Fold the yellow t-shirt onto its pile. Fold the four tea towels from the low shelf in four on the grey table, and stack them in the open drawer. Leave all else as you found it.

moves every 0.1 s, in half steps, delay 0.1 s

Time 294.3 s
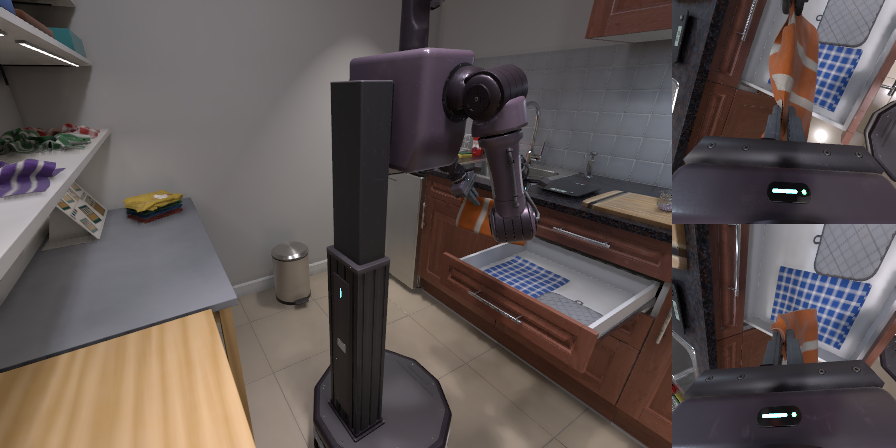C523 R667609521547585525446550433007e603578427 L637608545564576505446550432008e514575555

B520436582
B519436581
B519437581
B519438579
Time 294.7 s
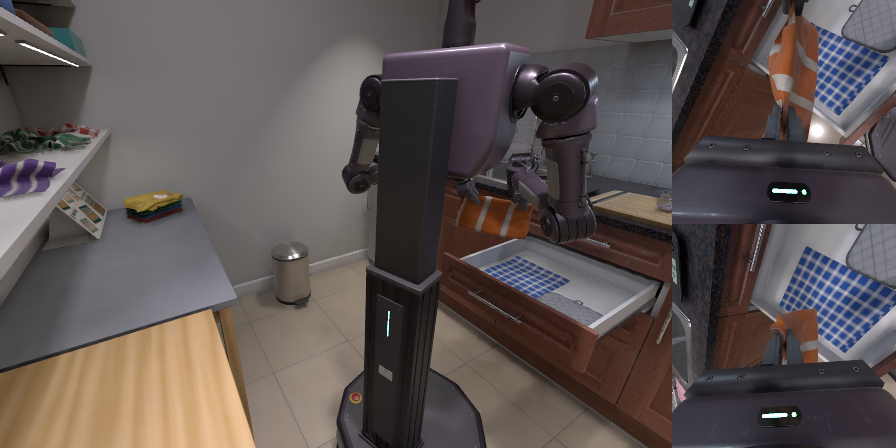C523 R674609533539585536464550421007e635578426 L638608549561576521465550421008e517575527

B519440577
B518442574
B517444571
B515446567
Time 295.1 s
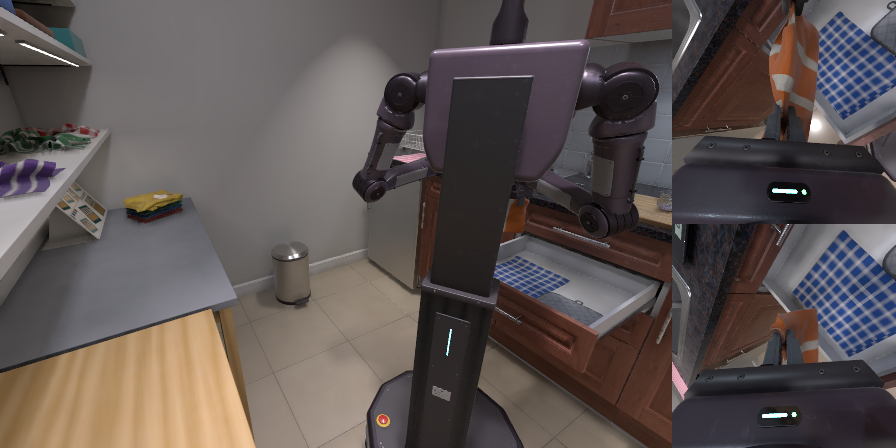C523 R677609546529585544484550415007e665578433 L638608553554576535485550415008e526575503

B514450563
B513454558
B512458553
B510462548
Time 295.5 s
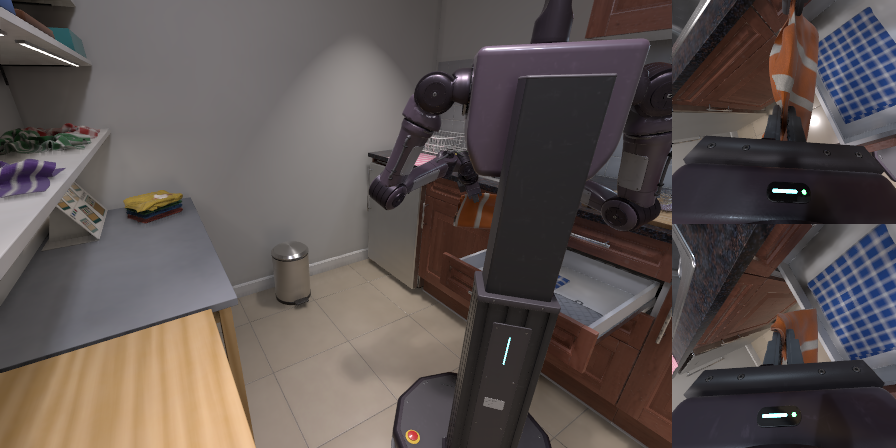C523 R677609557520585549501550413007e688578444 L638608556547576545501550413008e537575485

B509467542
B508471536
B506476530
B504481524
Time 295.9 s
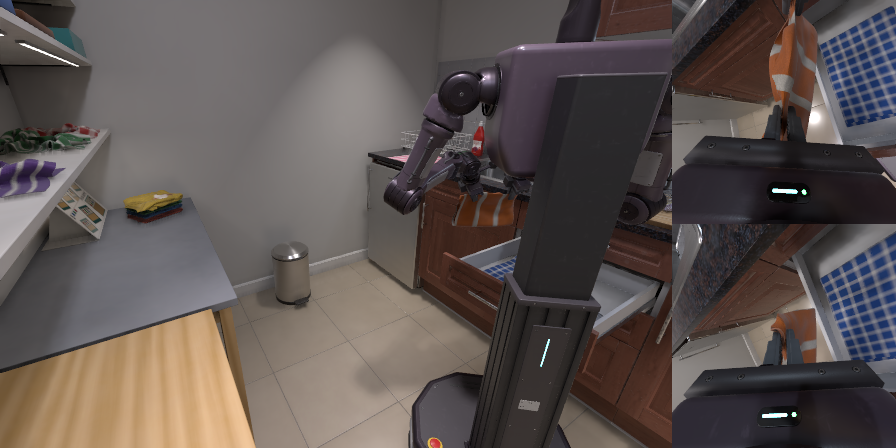C523 R676609564514585551512550414007e702578454 L638608558541576550512550414008e547575474

B503487517
B502492510
hold
hold
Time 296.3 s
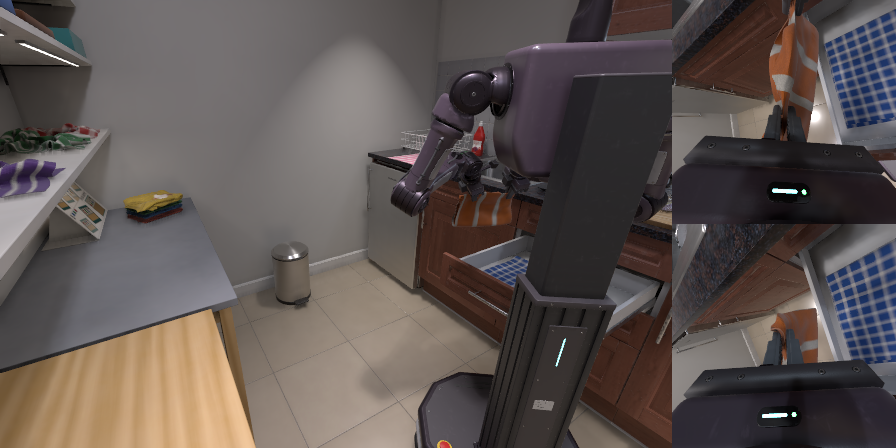C523 R675609566511585552515550415007e707578459 L637608559538576552516550415008e551575470

hold
hold
hold
hold
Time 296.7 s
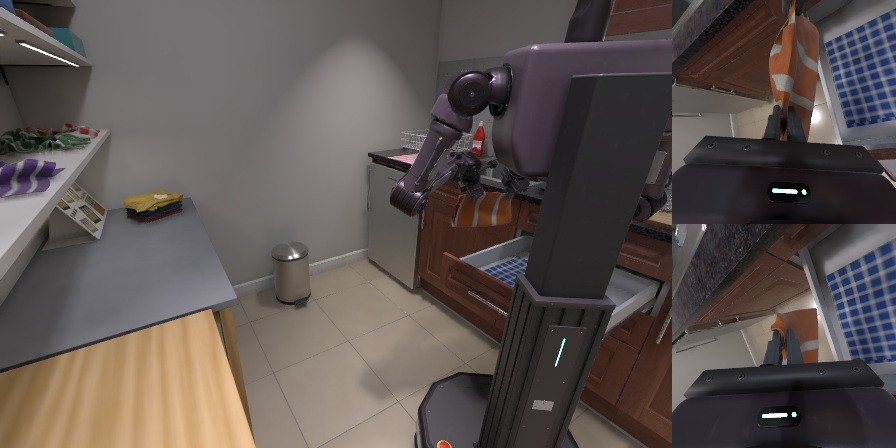C523 R675609566511585552515550415007e707578459 L637608559538576552516550415008e551575470

hold
hold
hold
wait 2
R504500493 L504500491
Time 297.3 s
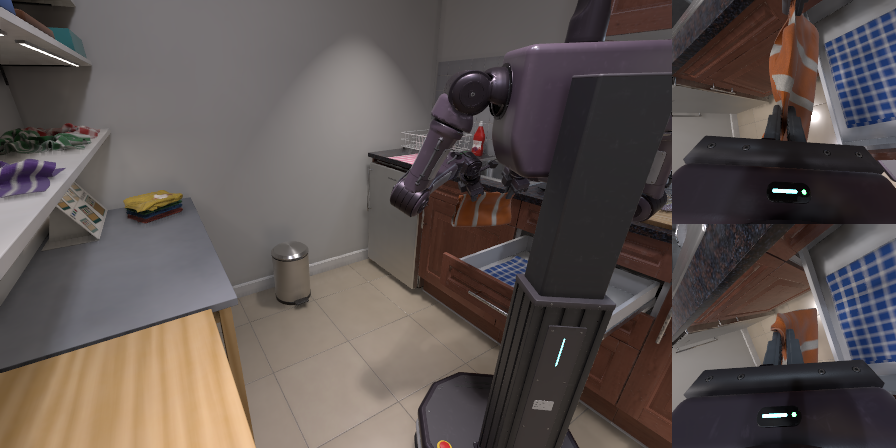C523 R675609566511585552515550415007e707578459 L637608559538576552516550415008e551575470

R510502486498498500500 L510502484498498500500
R518504480496496499500 L517506475496496499500
R521508472496494499500 L525506467496494501500
R527510466494494499500 L531510458494494500500
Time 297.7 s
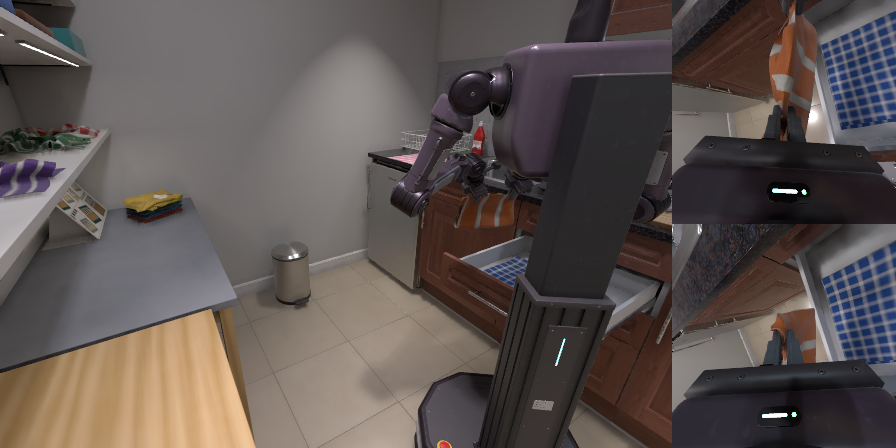C523 R678610563511586550517548414007e707579456 L640609555538577551518548414008e552575469

R533512461493492496500 L537510454492492498500
R535512459493492496500 L538512448492492500500
R537514458492492498500 L540514448494492500500
R536514457492492498500 L540514448494492500500
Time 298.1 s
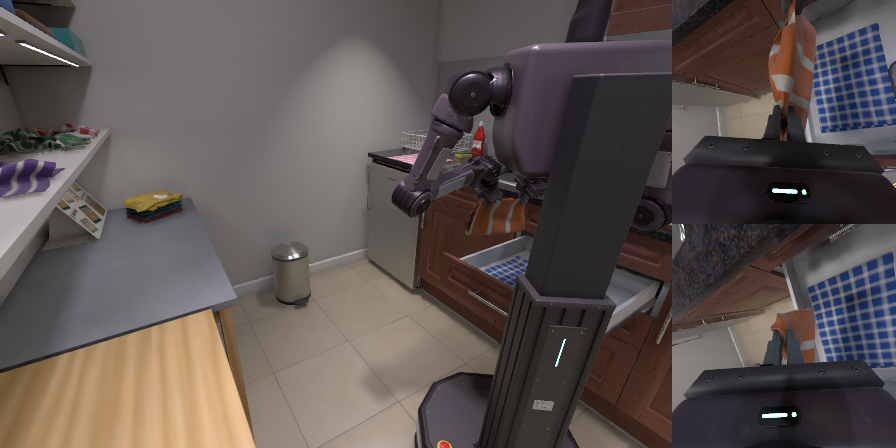C523 R685613555510588546523543413007e706580446 L648612545535580549523543413008e553576470

R533512459492492498500 L538514448492492500500
R535512459492492498500 L538514448492490498500
R536514457493492496500 L540512448492490498500
R536512457493492496500 L540512448492492500500
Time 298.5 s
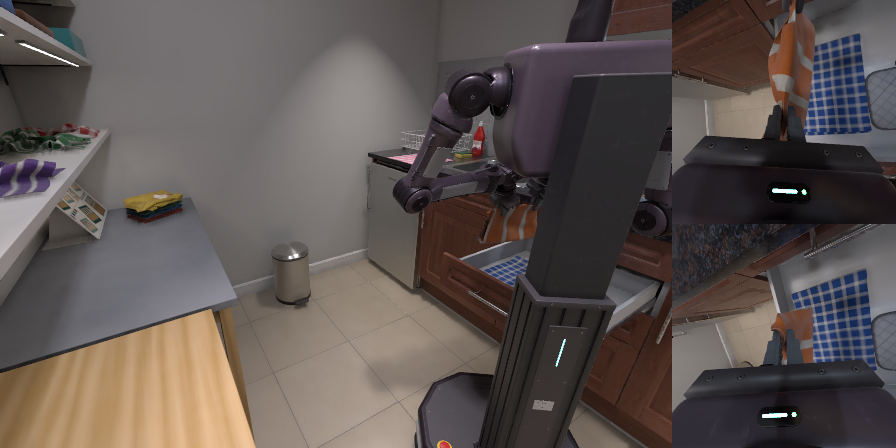C523 R693616546508591542529538412007e701580436 L657615534532583546530538412008e554575476

R536512457492492498500 L540514446492492500500
R536514457492492498500 L538514446492492500500
R536514457492492498500 L538512446490492499500
R536512457493492496500 L538512446490492499500
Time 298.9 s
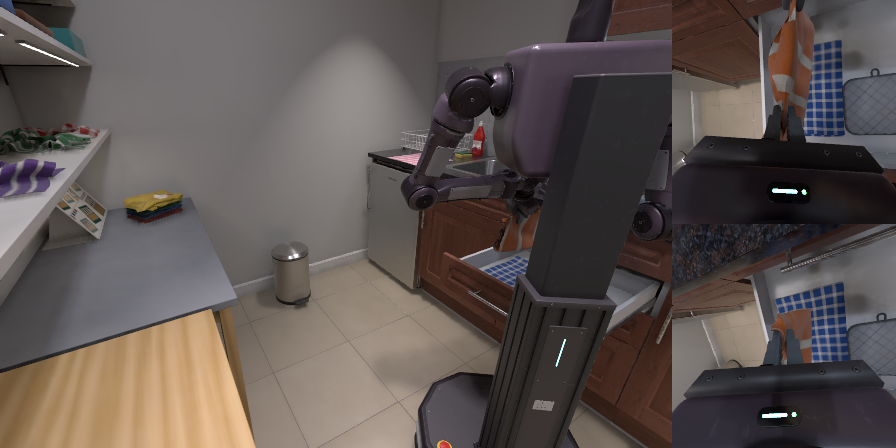C523 R702619537507593537535532412007e694579428 L666618522529586543535532412008e561575482

R536512457493492496500 L538514448492492500500
R536512457492492498500 L537514450492492498500
R533512459492494498500 L537512452492492498500
R527510466493494496500 L532510456494494500500
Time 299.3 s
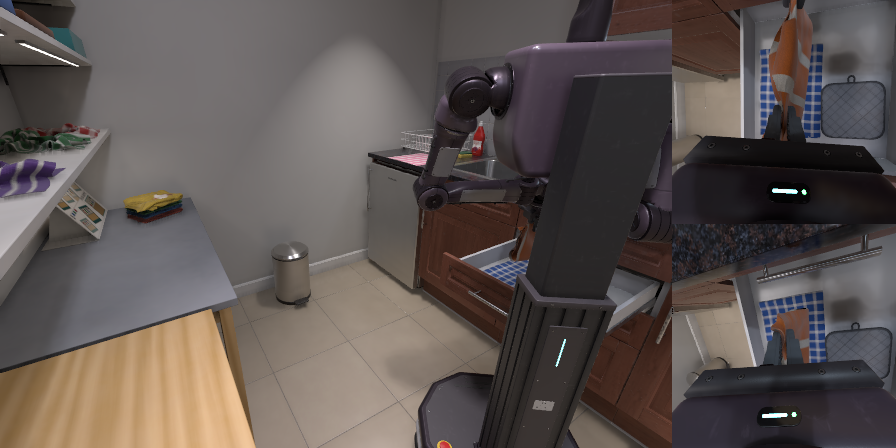C523 R710622528507594532541527413007e685578423 L675622511527588539542526413008e570576484

R521508472494494499500 L524508463496496501500
R516506479496496499500 L517504473496496499500
R510502486 L511502482496496499500
R504500493
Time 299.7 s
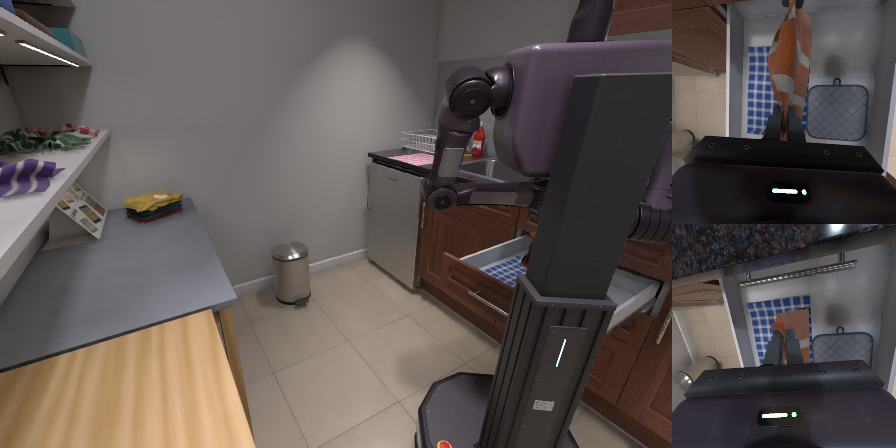C523 R715624522507596529545523413007e679577422 L681623505525589537545523414008e577577484

hold
hold
hold
hold
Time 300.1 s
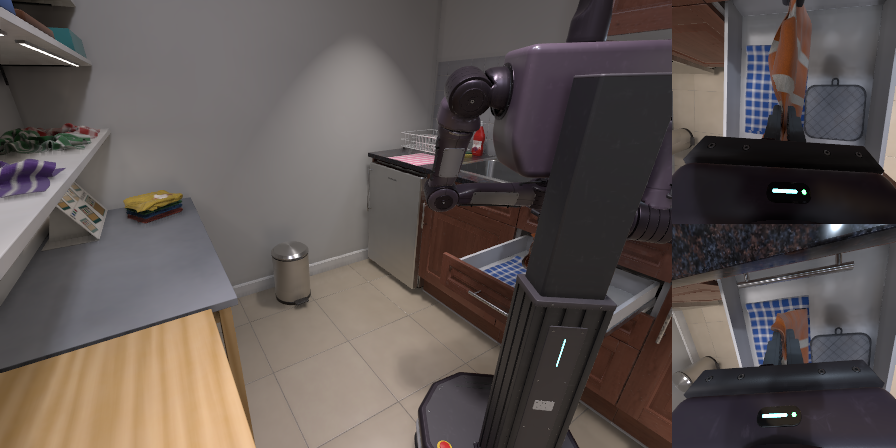C523 R715624522507596529545523413007e679577422 L681624504525590536545522414008e578577484

hold
R498496500 L496500499
hold
R498498500
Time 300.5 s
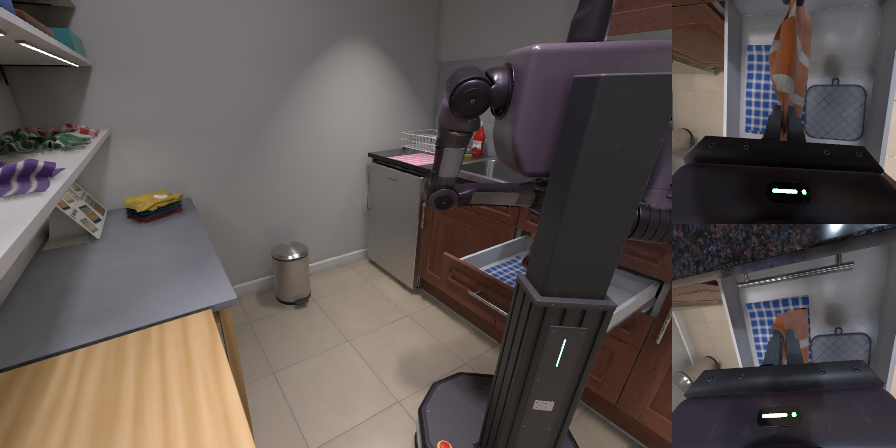C523 R715624522507596529545523413007e679577422 L681624504525590536545522414008e578577484

L499498498
hold
R498500500 L499500498
R498512500e503516503 L498512500e500514500
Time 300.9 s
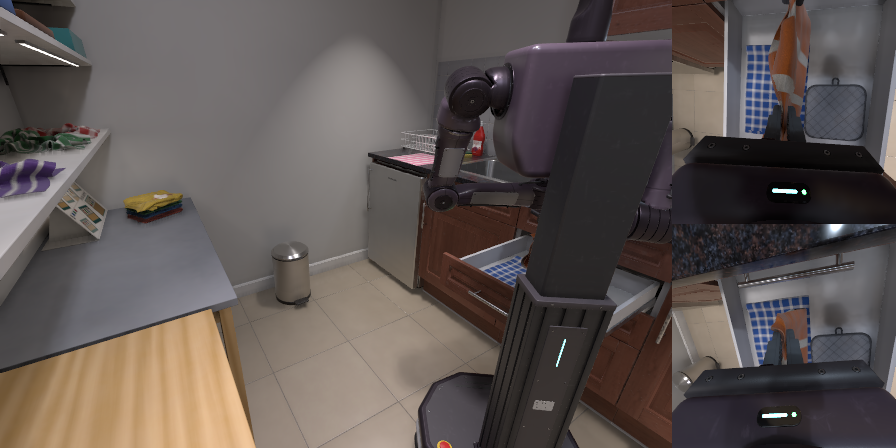C523 R715624522507596529545523413007e679577422 L681624504525590536545522414008e578577484

R499530498e503534503 L498530500e500532500
R499542498e502542500 L498542500e500542498
R499548498e502542500 L499548498e501542496
R499546498e504542501 L499546498e501542496
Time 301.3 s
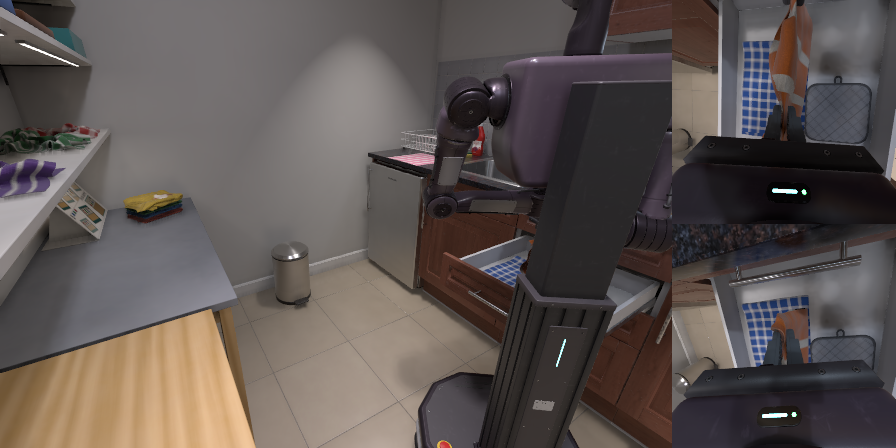C523 R715632522507596529545523413007e680583422 L681631504525590536545522414008e578583484

R499540498e503542503 L499542498e500542498
R498534500e501542504 L499536498e500540500
R498522500e499540504 L499524498e501536502
hold
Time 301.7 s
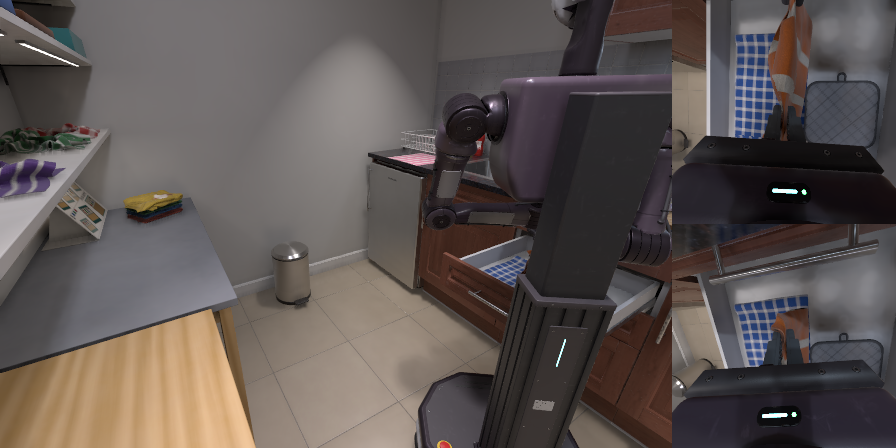C523 R715641522507596529545523413007e680592422 L681641504525590536545522414008e578592484

hold
hold
hold
hold
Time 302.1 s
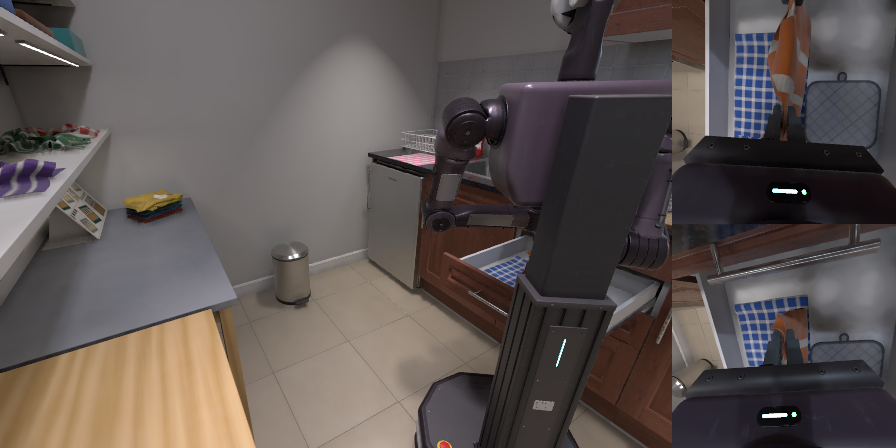C523 R715641522507596529545523413007e679595422 L681641504525590536545522414008e578595484

hold
hold
hold
hold
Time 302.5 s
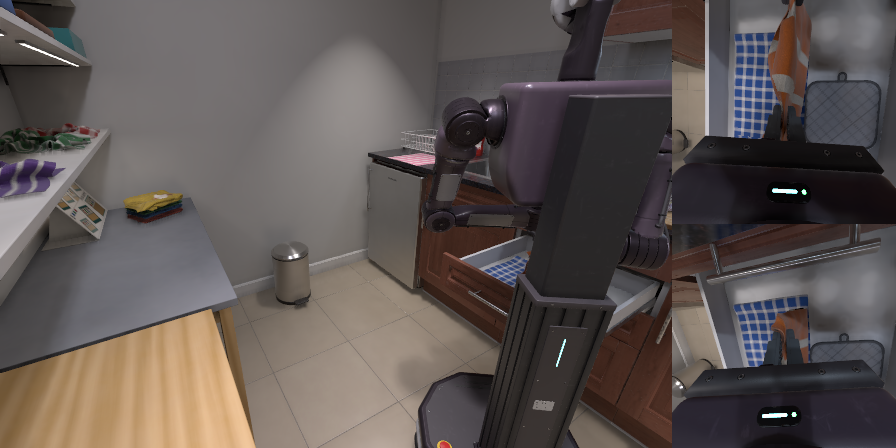C523 R715642522507596529545523413007e680595422 L681641504525590536545522414008e578595484

hold
R499504498 L498502500
R498508500 L498508500
R498512500 L498514500
R498516500 L498518500
R498522500 L498522500500500502500
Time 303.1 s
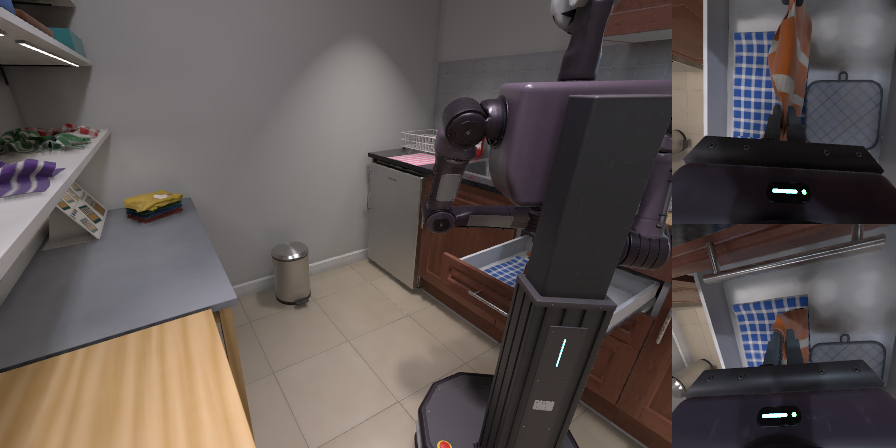C523 R715643522507596529545523413007e680595422 L681643504525590536545522414008e578595483

R498526500 L498526500
R498528501 L498528501
R497530503498498500500 L495530503500500502500
R494528507 L494530507498498501500
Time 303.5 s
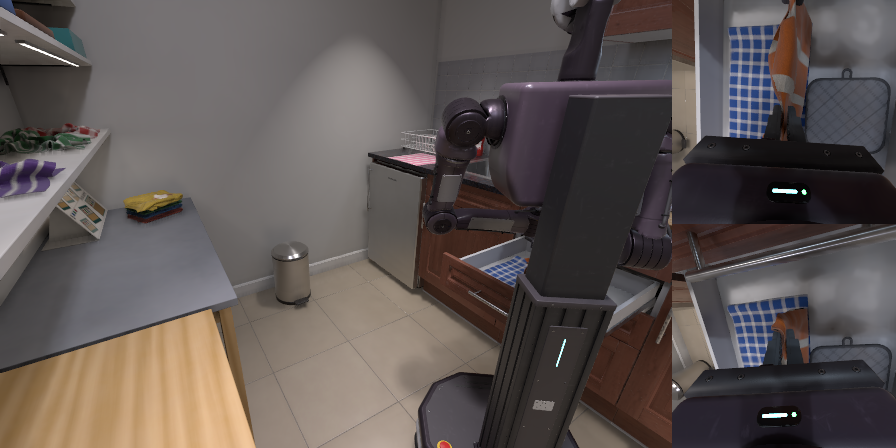C523 R715650523507596529545523413007e681595421 L681649505524590536545522414008e578595482

R493526511499500498500 L493528511496498499500
R492526515 L490526514496500499500
R489524518498500500500 L487526517
R486524521496500499500 L486524521498500501500
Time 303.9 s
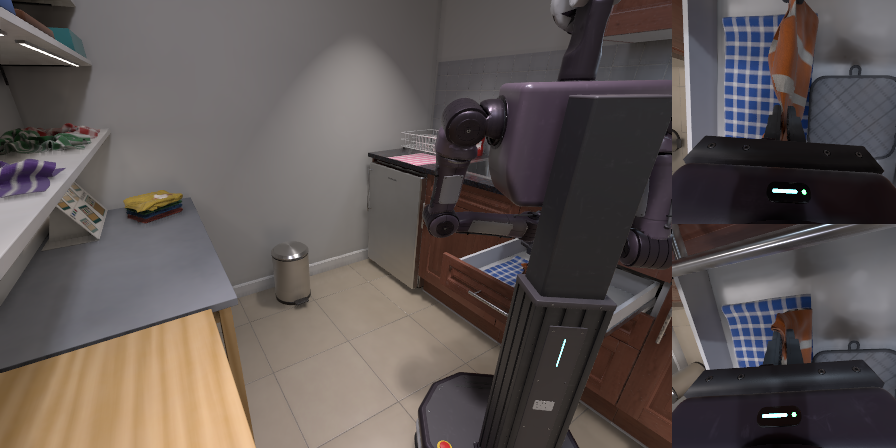C523 R714656525508596527545521413007e686596423 L680656507524591534546520413008e578596478

R486524523497500497500 L486524523496500501500
R486522523 L488524524496500499500
R488522522498498500500 L486524523496500499500
R486522523496500499500 L486524521
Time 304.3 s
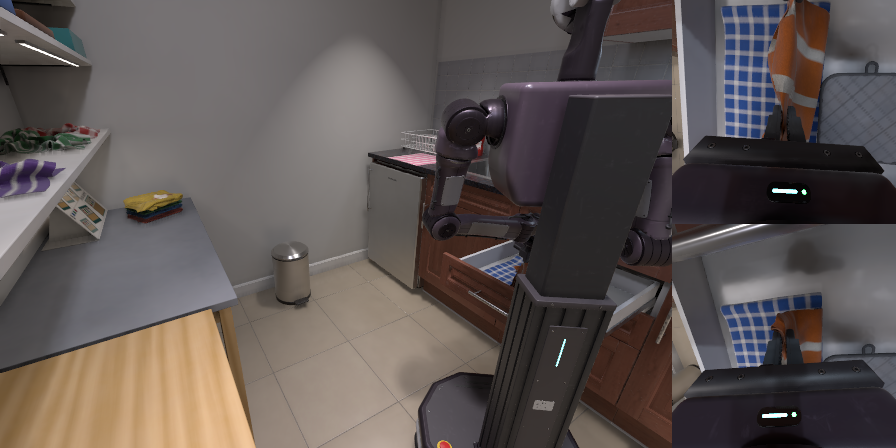C523 R711662531509596525545519413007e691597428 L677661513523592531545518413008e577597475

R486522521 L488524522498500500500
R489524520499500498500 L488524522
R489524520499498498500 L489524520498500500500
R488522522 L489522520496500499500
